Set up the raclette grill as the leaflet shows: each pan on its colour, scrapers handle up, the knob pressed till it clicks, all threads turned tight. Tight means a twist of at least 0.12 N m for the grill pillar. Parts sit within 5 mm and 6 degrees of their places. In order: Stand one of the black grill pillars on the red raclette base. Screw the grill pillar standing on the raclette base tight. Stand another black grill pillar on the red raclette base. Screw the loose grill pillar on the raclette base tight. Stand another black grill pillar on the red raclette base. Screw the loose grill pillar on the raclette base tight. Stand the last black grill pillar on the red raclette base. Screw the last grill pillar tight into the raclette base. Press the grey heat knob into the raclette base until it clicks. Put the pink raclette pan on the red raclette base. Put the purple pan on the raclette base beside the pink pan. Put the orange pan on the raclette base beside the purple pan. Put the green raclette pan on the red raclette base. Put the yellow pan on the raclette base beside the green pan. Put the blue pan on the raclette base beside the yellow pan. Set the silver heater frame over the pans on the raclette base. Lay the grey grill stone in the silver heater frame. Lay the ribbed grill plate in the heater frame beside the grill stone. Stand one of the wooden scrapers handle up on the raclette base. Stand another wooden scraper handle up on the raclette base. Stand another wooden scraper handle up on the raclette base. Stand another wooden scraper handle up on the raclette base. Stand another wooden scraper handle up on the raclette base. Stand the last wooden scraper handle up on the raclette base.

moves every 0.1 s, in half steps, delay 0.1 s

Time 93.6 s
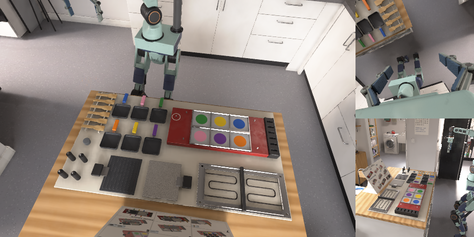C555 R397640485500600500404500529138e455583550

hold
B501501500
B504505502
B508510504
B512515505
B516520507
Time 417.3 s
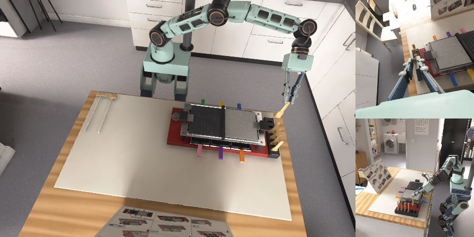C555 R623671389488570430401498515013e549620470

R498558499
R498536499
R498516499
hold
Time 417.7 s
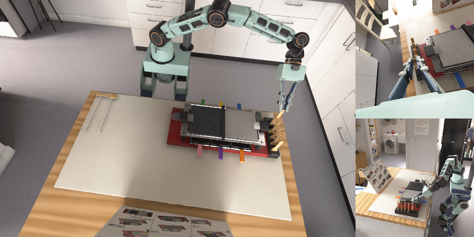C555 R623682389489570429401499514013e549621469

hold
hold
hold
R499506497
R499514497
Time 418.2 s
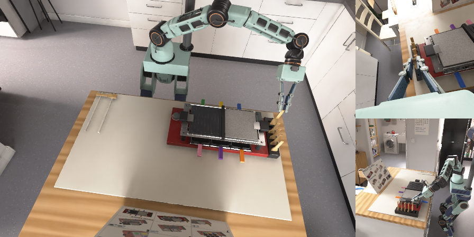C555 R623683389489570430401499514013e549621469

R498524495
R498530495
R497534497
R498534499
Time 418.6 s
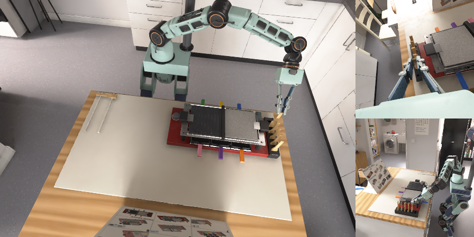C555 R622687388489570430401499514013e549622468

R500530500
R500524500
R500516500
R500508500
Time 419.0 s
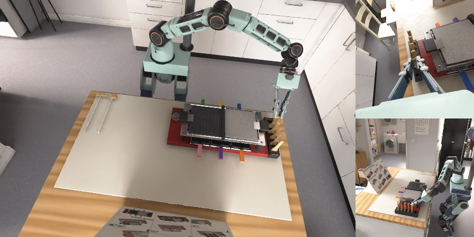C555 R622694388489570430401499514013e550623467

hold
hold
R500502500500500500511
hold
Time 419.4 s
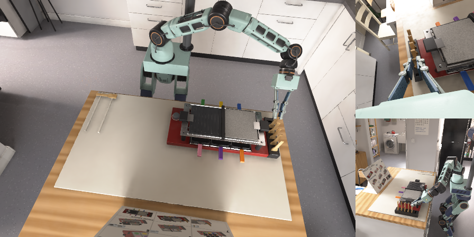C555 R622695388489570429401499514013e550623467

hold
R500500500
R500496500
R500486500
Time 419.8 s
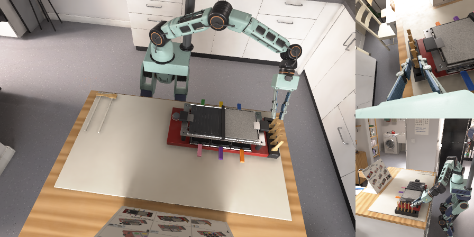C555 R622695388489570429401499514024e550623467

R497472501
R493458502503502499500
R477454507504504499500
R452458511509510499500
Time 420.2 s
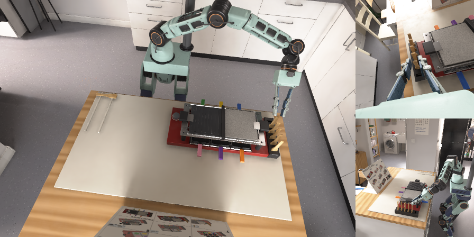C555 R621688388489571430401499515024e549621468

R426470517516514497500
R403486523520520496500
R385494528523524495500e424438495
R378500530523524493500e418440497
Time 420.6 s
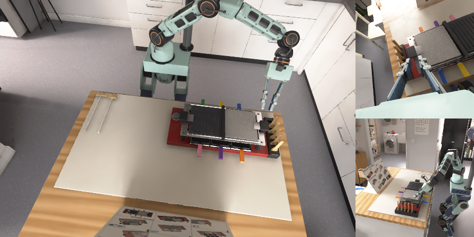C555 R606683392484577439403499525024e538610468

R376502529523526493500
R378502530523526493500
R378504530524526491500
R375506531525526490500
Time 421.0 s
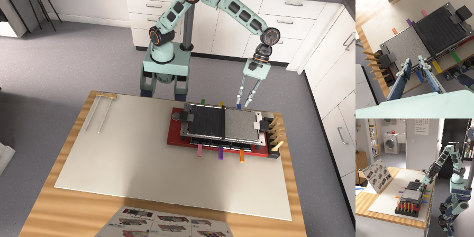C555 R576683399479588458410500543024e520597470

R378508530523524489500
R380508528521524488500
R378508530521526488500
R376508529522526486500
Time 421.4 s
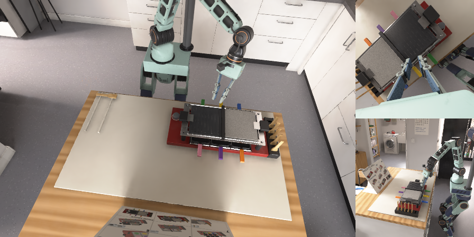C555 R549685405482595476419500559024e503588478

R378510528520524484500
R378512528520524484500
R378512530518526485500
R381514526516524484500
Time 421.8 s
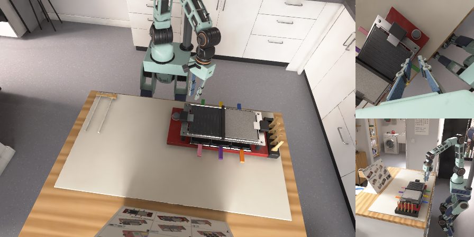C555 R522687412492599493431500573024e491584488

R380514528517524482500
R381514526517524482500
R381516526515524482500
R380518528513524481500
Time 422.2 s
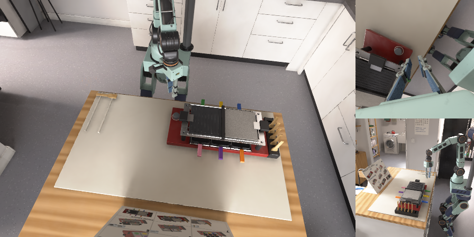C555 R495690418507600505446500584024e486582494

R380520528511524481500
R380520528511524481500
R381520526511524481500
R381520524509522480500
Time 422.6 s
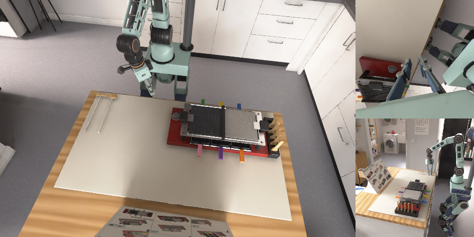C555 R469694425524596510463500593024e480583490

R381522526507522479500
R380524528507524479500
R383526527505524479500
R381526526505524480500
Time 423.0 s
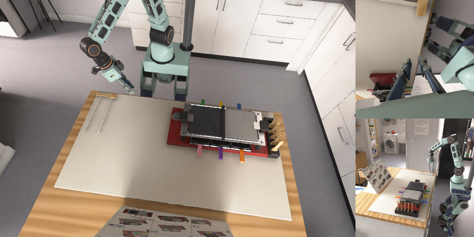C555 R446698430540591510477500597024e469588477

R381526524503522480500
R383528525501522479500
R383530525502524477500
R388530525499524478500
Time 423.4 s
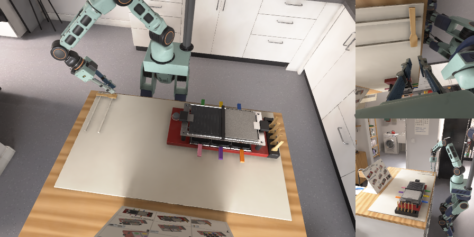C555 R417705436558581502497500600024e447600466

R399528522498520480500
R419524519499516485500
R443522512499512491500
R471514505499506496500
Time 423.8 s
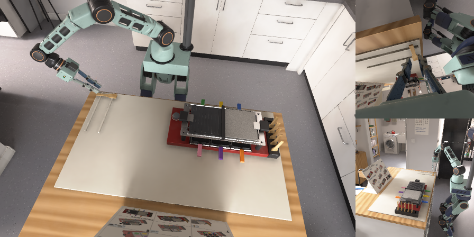C555 R398710441568573494510499599024e425618465

R489506501
R499502497500502500500
hold
R500500500
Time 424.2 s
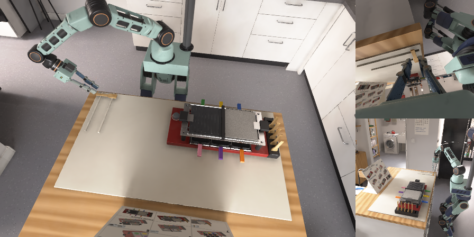C555 R394712441570571491513499599024e421622466

hold
hold
hold
R500510500
R502520501
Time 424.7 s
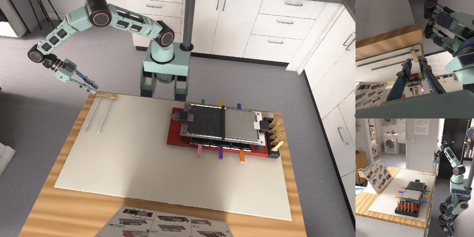C555 R394712441570571491513499599024e421622466

R503530499
R501534498499500502500
R500528500
R500518500
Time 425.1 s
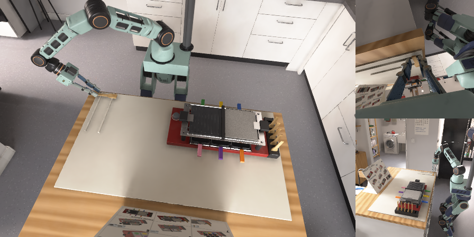C555 R394719441570571491513500599024e419625465

R500508500
hold
hold
R500500500500500500483
hold
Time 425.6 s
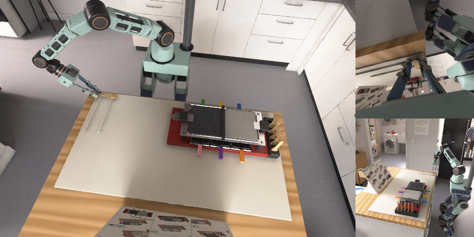C555 R394720441569571491513500599024e419626465

hold
hold
hold
hold
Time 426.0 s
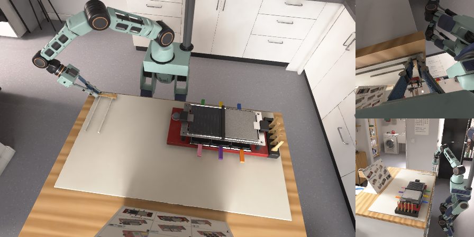C555 R394721441570571491513500599013e419626465

hold
hold
R502492501
R506482500500498500500
R523470495501494504500
